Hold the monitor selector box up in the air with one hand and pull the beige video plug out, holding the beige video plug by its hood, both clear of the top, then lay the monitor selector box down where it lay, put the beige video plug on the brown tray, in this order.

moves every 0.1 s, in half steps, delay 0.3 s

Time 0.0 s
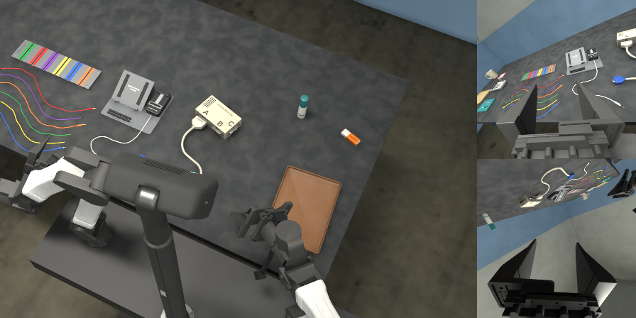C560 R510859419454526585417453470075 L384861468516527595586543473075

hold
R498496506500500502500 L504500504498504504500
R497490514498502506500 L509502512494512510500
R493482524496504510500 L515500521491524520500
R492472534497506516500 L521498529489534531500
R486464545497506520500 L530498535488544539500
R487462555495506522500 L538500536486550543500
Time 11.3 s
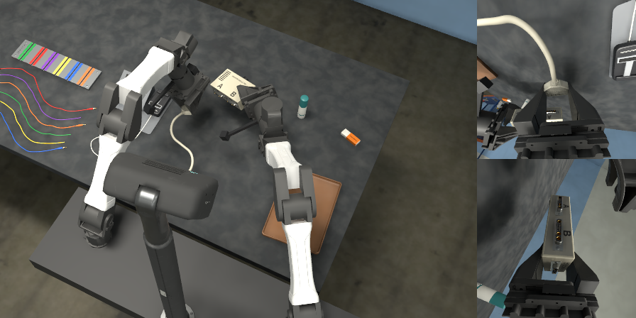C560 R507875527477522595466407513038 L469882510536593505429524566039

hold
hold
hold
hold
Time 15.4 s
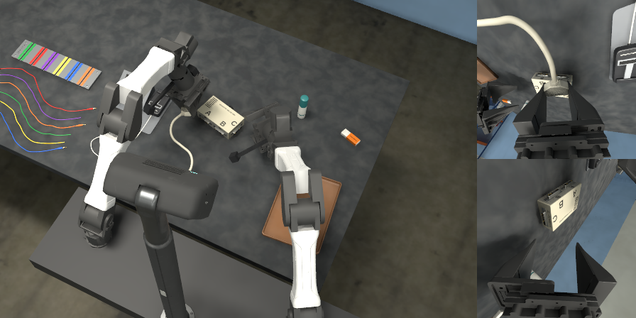C560 R516889503477560576465422551075 L469882510536593505429524566039

R614470411500528500500 L569500435508530494500
R616472410502528500500 L584492422514534491500
R614476411502528500500 L596488415516538491500
R612480411502528500500 L602490411518540491500
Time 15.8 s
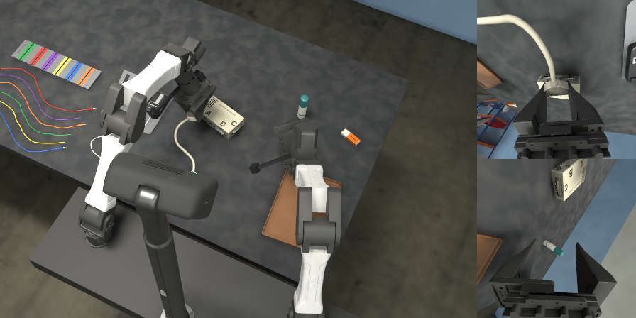C560 R536882487490562578474423558075 L475885505537593502435524572039

R608484411502526502500 L602494411518540491500
R604488409500524502500 L602500411516540493500
R606492407500524500500 L604502411516540493500
R606496409500524500500 L604506411514540493500
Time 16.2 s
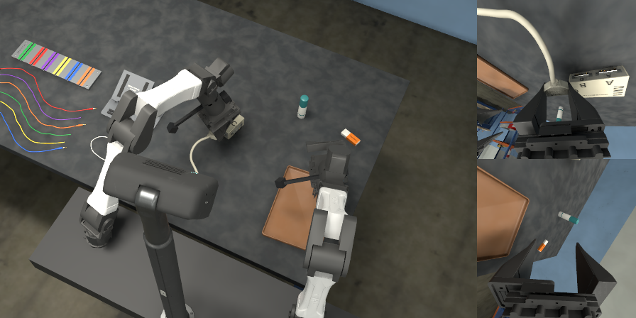C560 R558878470506561579485423561075 L494885490541591501455520587039

R602500409498524502500 L606512415514540493500
R592502418498524504500 L608518413514542493500
R577500428498520502500 L604520411514540493500
R558500445498514502500 L602528411516540493500
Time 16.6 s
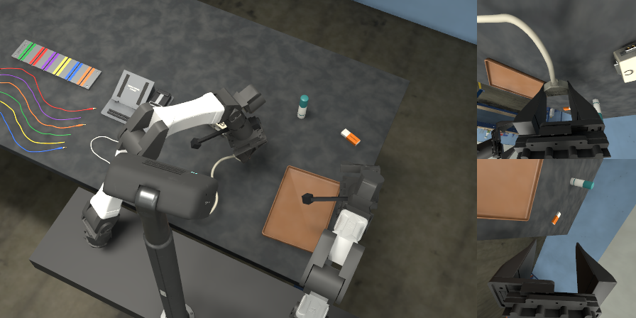C560 R580876453520561577496422562075 L513886472545589498481512597039

R538500460498508502500 L598536415516538493500
R519502475498504502500 L587546426512534493500
L571552439510528494500
L550556454508520496500
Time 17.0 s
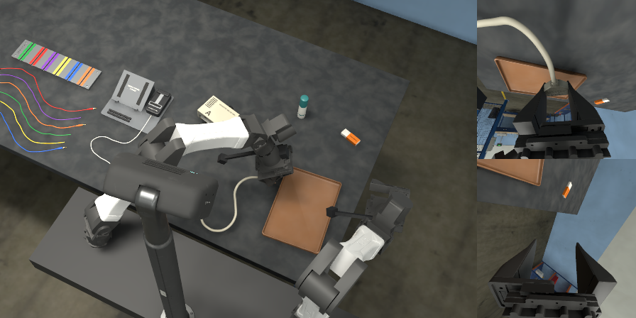C560 R596876441530561573506422562075 L533890455548588494507503600039

L535552474506512498500
L521544485504508498500
L514532493502504498500
L508518500
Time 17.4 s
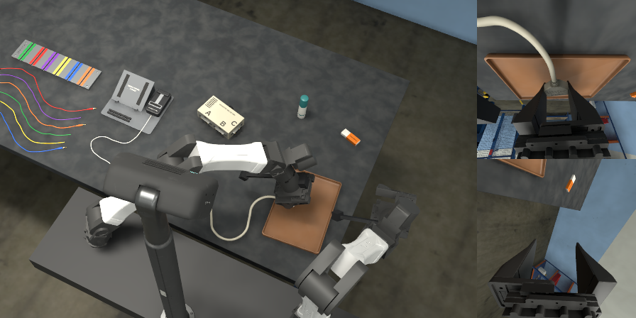C560 R599876438532562572508423563075 L546899443549587490526496597039

L504514500
hold
hold
L500514500500502500521
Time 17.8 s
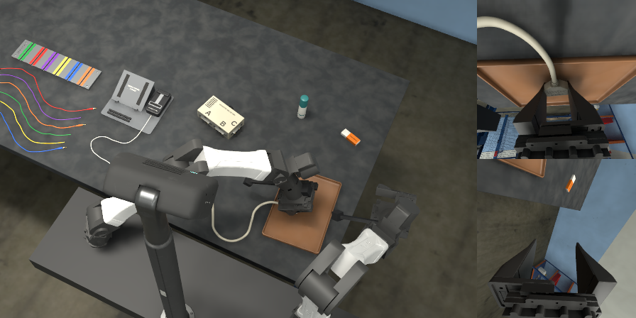C560 R599876438532562572508423563075 L548904441549586490529495596039

hold
L500516496500502502500
L496516496
L492502498
L482480499498500504500
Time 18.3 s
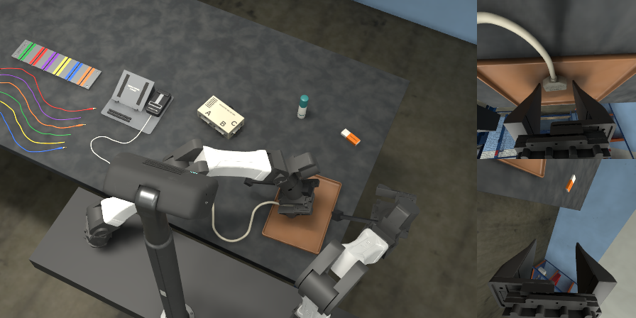C560 R599876438532562572508423563075 L549904442550586490529495596060

L470452495498500504515
L457420490
L451400490
L442396491
L435408489
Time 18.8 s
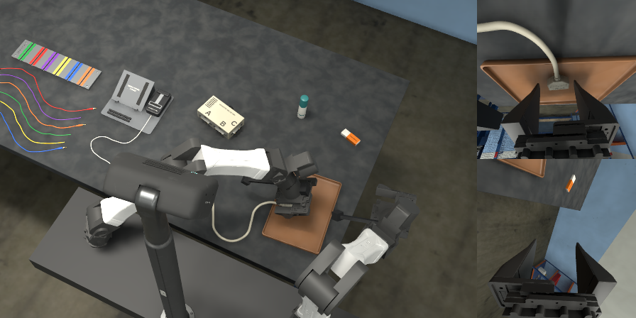C560 R599876438532562572508423563075 L545901441547587489529496596074

L431426489
L440446491
L450462494
L466474496
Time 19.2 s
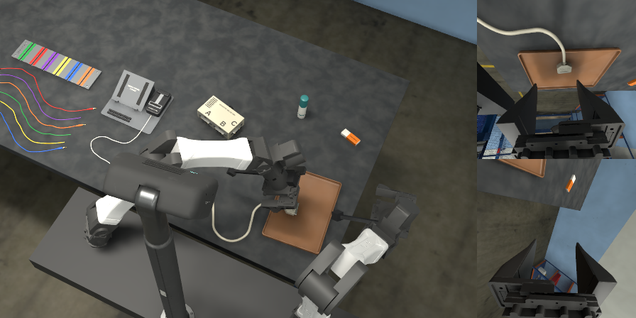C560 R599876438532562572508423563075 L534883439549587490529495596075

L480484497
hold
hold
hold
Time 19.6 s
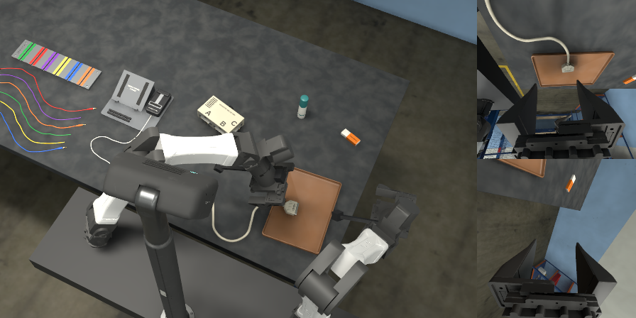C560 R599876438532562572508423563075 L527877438548587490528496596075

hold
hold
hold
hold
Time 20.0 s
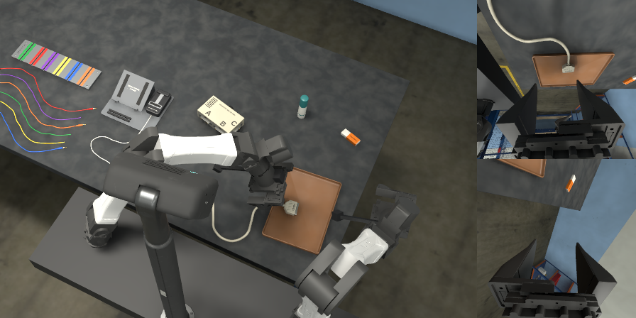C560 R599876438532562572508423563075 L526877438548587490528496596075

hold
hold
hold
hold
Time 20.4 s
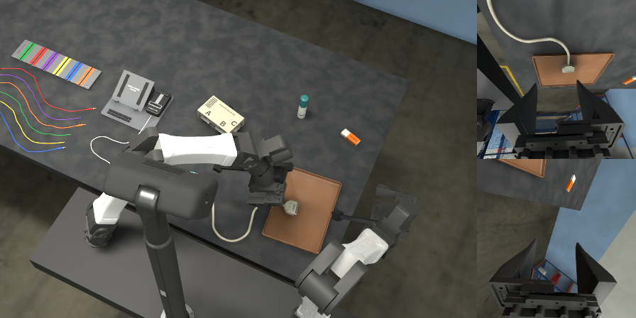C560 R599876438532562572508423563075 L526877438548587490528496596075

hold
hold
hold
hold
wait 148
done
